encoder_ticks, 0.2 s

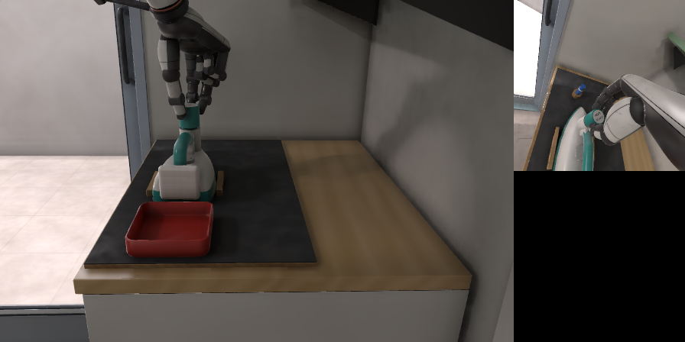R joints 10 20 101 22 31 -54, 709 -41 960, 0 -1 -100, 97 23 0, 32, tips 22 39 176, 34 92 178, 9 91 178, -15 61 80, -31 59 72. Torso joints 492. Base. Camera 84 -648 1157, 76 54 -36, 58 -81 1
2160,2277,3199,2302,2402,1430,32,22,39,176,34,92,178,9,91,178,-15,61,80,-31,59,72,492,0,0,2048

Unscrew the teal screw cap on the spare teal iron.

2189,2309,3152,2378,2518,1176,17,21,59,171,32,81,175,9,81,174,-15,60,80,-30,59,73,493,0,0,2048
